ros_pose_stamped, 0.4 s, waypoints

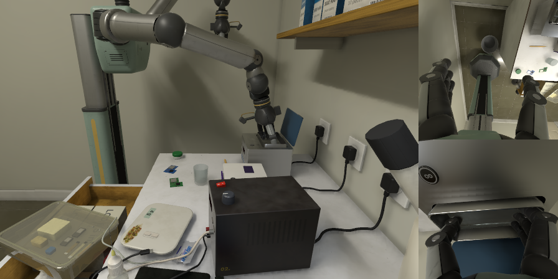R 703 -392 107, 30 0 -96, 0 100 0, 93, tips 0 -58 146, 23 52 147, 0 52 147, -23 52 148. L 518 -26 430, 0 0 -100, 0 -100 0, 126, tips 0 76 145, 23 -74 147, 0 -74 147, -23 -74 147. Camera 481 -1253 427, -2 94 -34, 100 2 0
right_pose: {position: {x: 0.7033, y: -0.3918, z: 0.1072}, orientation: {x: 0.001, y: 0.989, z: 0.002, w: 0.150}}
right_gripper: {position: 0.0930}
right_thumb: {thumb_x: 0.0000, thumb_y: -0.0584, thumb_z: 0.1462}
right_index: {index_x: 0.0230, index_y: 0.0516, index_z: 0.1470}
right_middle: {middle_x: 0.0000, middle_y: 0.0523, middle_z: 0.1474}
right_ring: {ring_x: -0.0230, ring_y: 0.0522, ring_z: 0.1475}
left_pose: {position: {x: 0.5177, y: -0.0261, z: 0.4301}, orientation: {x: -1.000, y: 0.000, z: 0.002, w: 0.001}}
left_gripper: {position: 0.1261}
left_thumb: {thumb_x: 0.0000, thumb_y: 0.0758, thumb_z: 0.1449}
left_index: {index_x: 0.0230, index_y: -0.0741, index_z: 0.1465}
left_middle: {middle_x: 0.0000, middle_y: -0.0741, middle_z: 0.1465}
left_ring: {ring_x: -0.0230, ring_y: -0.0741, ring_z: 0.1465}

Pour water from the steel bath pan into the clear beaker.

right_pose: {position: {x: 0.7002, y: -0.3922, z: 0.1587}, orientation: {x: 0.001, y: 0.988, z: 0.001, w: 0.152}}
right_gripper: {position: 0.1261}
right_thumb: {thumb_x: 0.0000, thumb_y: -0.0844, thumb_z: 0.1362}
right_index: {index_x: 0.0230, index_y: 0.0651, index_z: 0.1439}
right_middle: {middle_x: 0.0000, middle_y: 0.0685, middle_z: 0.1432}
right_ring: {ring_x: -0.0230, ring_y: 0.0674, ring_z: 0.1433}
left_pose: {position: {x: 0.5164, y: -0.0259, z: 0.4308}, orientation: {x: -1.000, y: 0.000, z: 0.000, w: 0.001}}
